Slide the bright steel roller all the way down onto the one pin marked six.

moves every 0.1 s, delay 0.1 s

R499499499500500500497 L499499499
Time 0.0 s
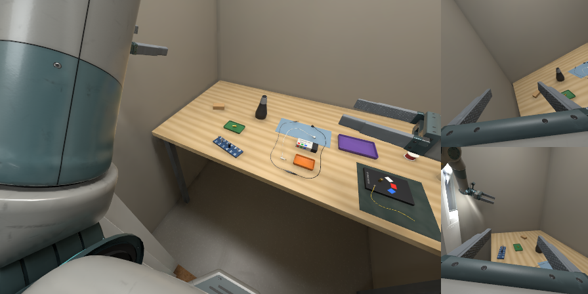C545 R583557341431507572572509569128e631622244 L443532410547529583577534445128e479473322

R496500501499500499500
R490502505499500498491
R477505514497500496500
R463509523495499493492
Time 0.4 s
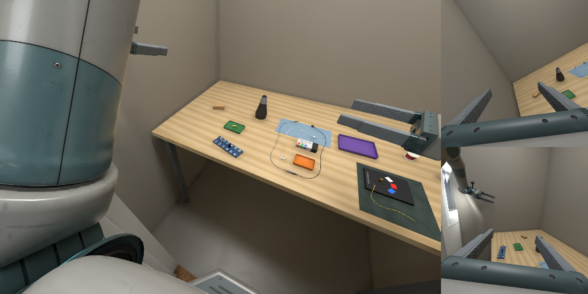C545 R580558343431509572572509569116e631621246 L443532410547529583576534445128e479473322

R451513530493499491500
R446515534492499490491
R444516535491499490500e481483549
R444518535491499489492e477482550
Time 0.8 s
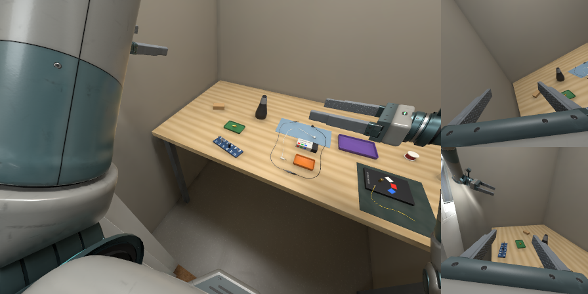C545 R567562352431520570572508569099e629617255 L443532410547529583576534445128e479473322

R444519534491499489500e473482550
R444520534491500489491
R444522534491500489500
R445523534491500489492
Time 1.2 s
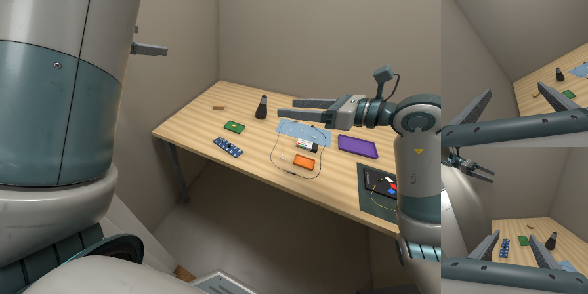C545 R547569365434537566572506569082e619610275 L443533410547529583577534445128e479473322

R446525533491499489500
R447527533491499489491
R448530532492499489500
R449532531492500489491
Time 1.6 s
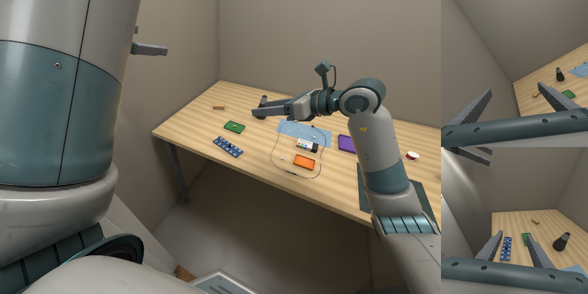C545 R530578376438551560572504569065e608604288 L443533410547529583577534445128e479473322

R451535530492500489500e457486532
R452538529491500489494e455488529
R455542527491499489500
R458547525491499490500
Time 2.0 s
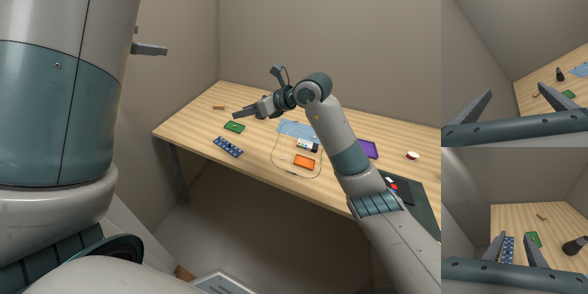C545 R515590386445563554572503570050e594599298 L443533410547529583577534445128e479473322

R463552522492499490500
R469556519492500489500
R476558514492500490500
R483556509493500491500
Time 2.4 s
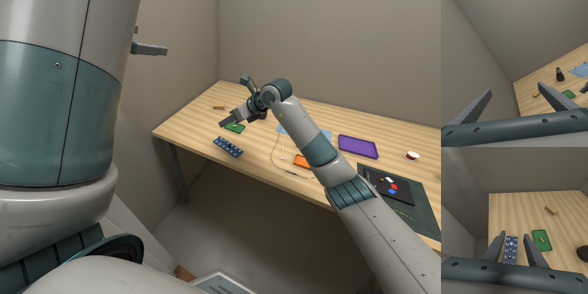C545 R504607393452574547571501570050e583597302 L443533410547529583577534445128e479472322

R491548504494499493500
R496536501496499494500
R499523499497500496500
R500513499e493505499
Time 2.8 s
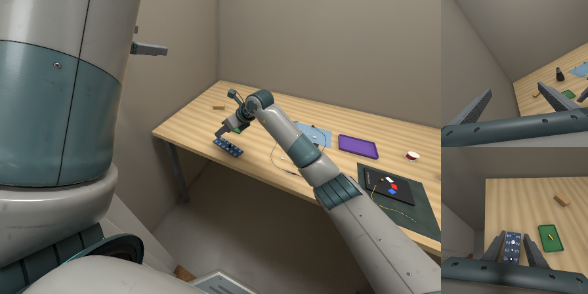C545 R502620395457579543571500571050e579598303 L443533410547529583577534445128e479472322

R500507499
R500503499500500500500
hold
hold
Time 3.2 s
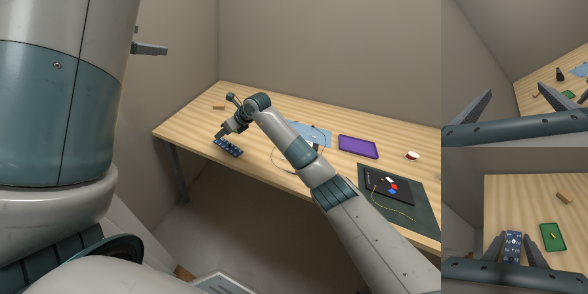C545 R501623395458580542571500570050e577600303 L443532410547529583576534445128e479472322

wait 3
R501498498
R501497497
hold
R501498498
hold
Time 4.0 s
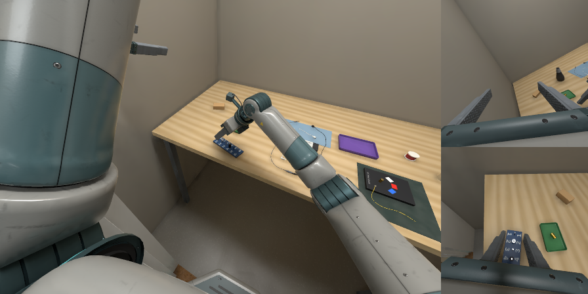C545 R502623394458580542571500570050e577600303 L443532410547529583576534445128e479472322

hold
R501503498500500500491
R502508498500500500478
R502515498
R502518499
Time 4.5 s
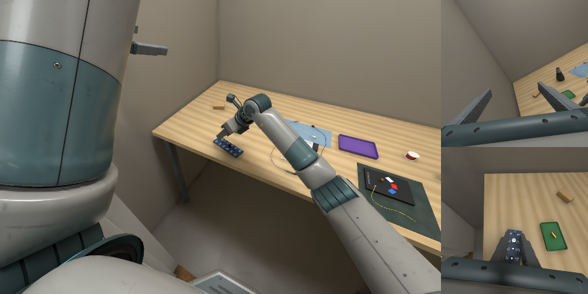C545 R502625394458580542571500570028e578601302 L443532410547529583576534445128e479472322

R501516499
R500511499501500500500
R500506499
hold
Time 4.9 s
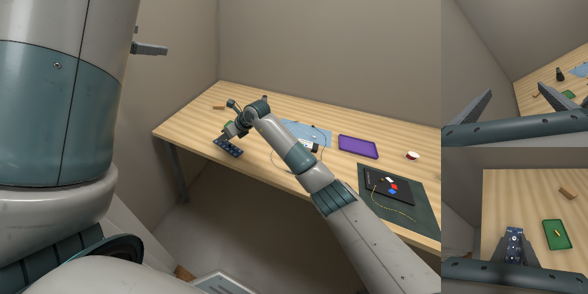C545 R502630394458580542571500570028e578603301 L443532410547529583576534445128e479472322

hold
R501499498500500500472
hold
hold
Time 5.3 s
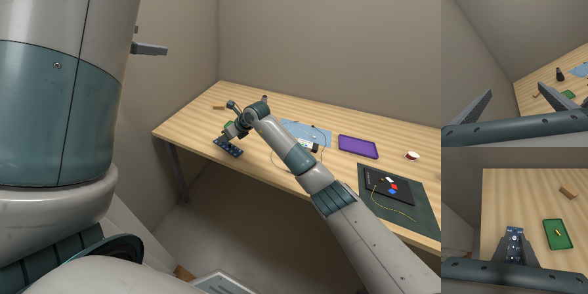C545 R502630394458580542571500570011e578604301 L443532410547529583576534445128e479472322

R500499499
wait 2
R500496499
R500492499
R500487499
R501483498
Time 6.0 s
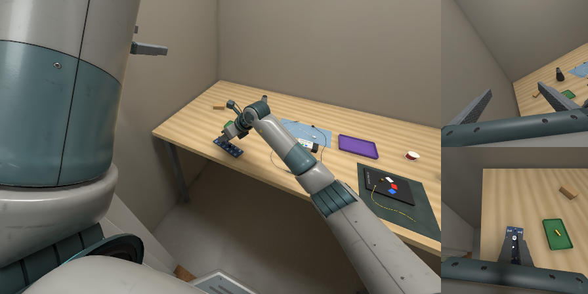C545 R502629394458580542571500570011e578603301 L443532410547529583576534445128e479472322

R501481498
R501479498
R501481498
R503483496
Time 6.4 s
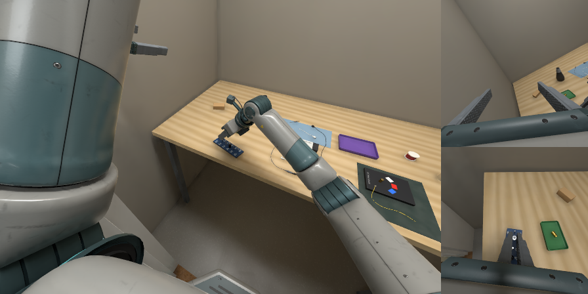C545 R502623394458580542571500570011e579600302 L443532410547529583576534445128e479472322

R511488488
R520491480
R528495472e528514485
R533498467
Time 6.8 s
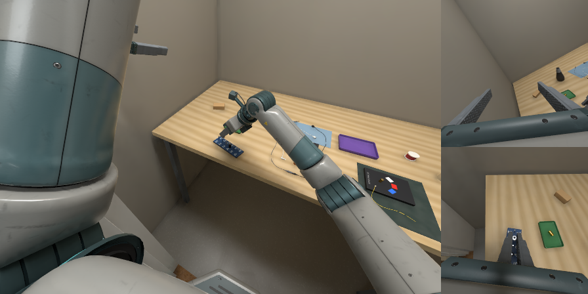C545 R504620391458580543571500571011e583601301 L442533410547529583577534445128e478473322

R532501468
R529503471
R522506476
R517508481
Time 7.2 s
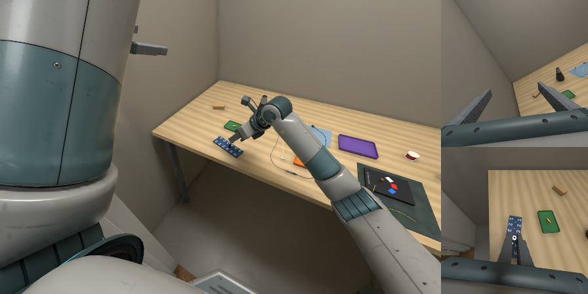C545 R515620381458580543571500570011e594606294 L443532410547529583576534445128e479472322

R511508487
R506507493
hold
R501502498
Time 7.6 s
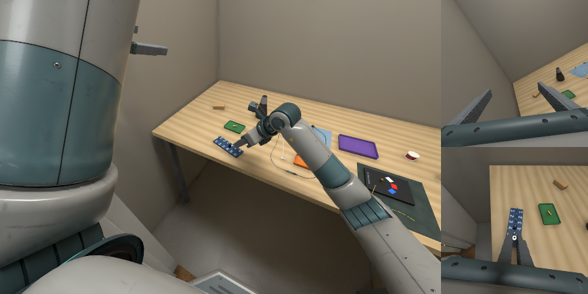C545 R519623377458580542571500570011e596608292 L443532410547529583576534445128e479472322

hold
hold
hold
hold
R501500499
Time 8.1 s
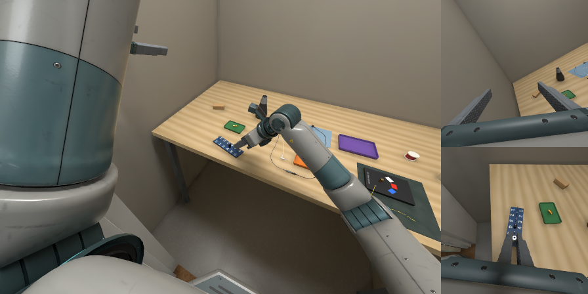C545 R519623377458580542571500571011e596608292 L443532410547529583576534445128e479472322

R501501499
R501502499
R501502499
R500503499
R500505499
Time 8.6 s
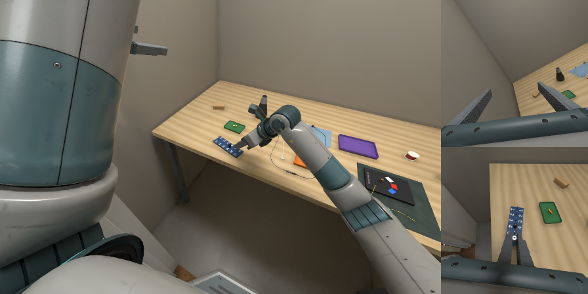C545 R519624377458580542571500571011e597608291 L443532410547529583576534445128e479472322

R500507499
R500506499
R501505499
R500506498
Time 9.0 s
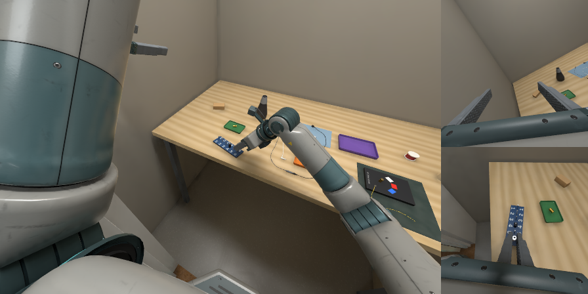C545 R519626377458580542571500570011e596609291 L443532410547529583576534445128e479473322

R500506498
R500506498
R501506499
R501506499
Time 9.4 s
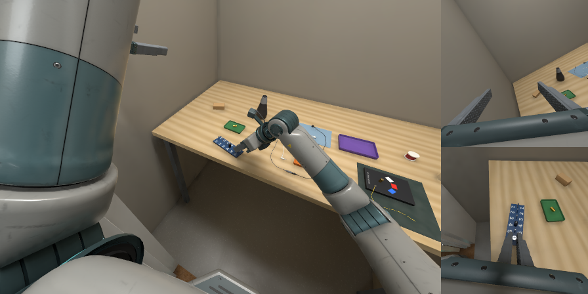C545 R519629377458580542571500570011e596611290 L443532410547529583576534445128e479472322

R501504499
hold
hold
R500500499500500500517
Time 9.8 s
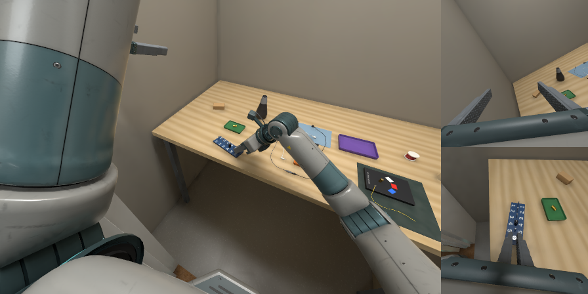C545 R519630377458580542571500571011e597611289 L443532410547529583576534445128e479472322

hold
hold
hold
hold
R500495499
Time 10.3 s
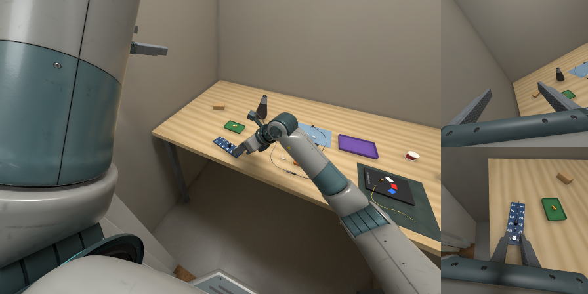C545 R519630377458580542571500571028e596611289 L443532410547529583576534445128e479472322

R501491499
R501484499
R501477498
R503464495e501485509
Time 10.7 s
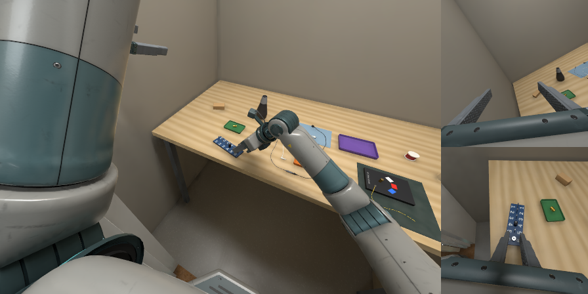C545 R519627377458580542571500571028e597609290 L443532410547529583576534445128e479472322

R507452491500500500540
R513444486500500500540
R518444482500500500540
R518454482500500500540
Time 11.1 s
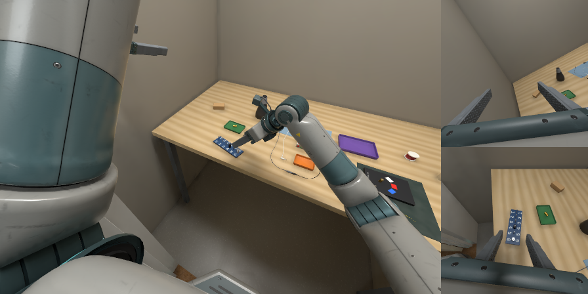C545 R522611374458580542571500570072e600602293 L443533410547529583576534445128e479473322

R514467485500500500540
R508481490500500500526
hold
hold
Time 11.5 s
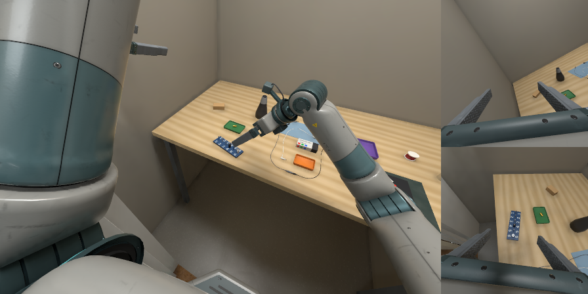C545 R526603371458580543571500570128e603598294 L443532410547529583576534445128e479473322

hold
hold
hold
hold
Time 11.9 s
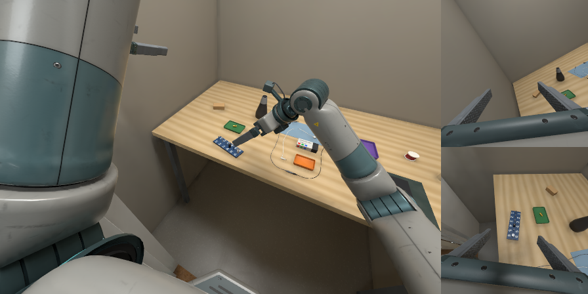C545 R526603370458580543571500570128e603598294 L443533410547529583576534445128e479473322

hold
hold
hold
hold
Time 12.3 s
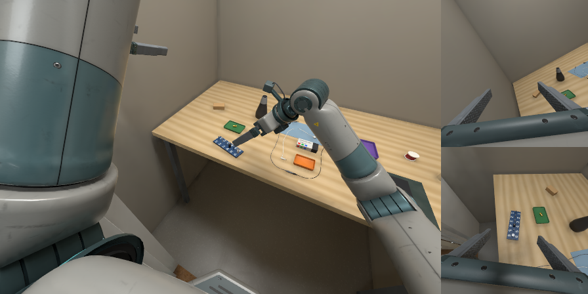C545 R526603370458580543571500570128e603598294 L443533410547529583576534445128e479473322

done
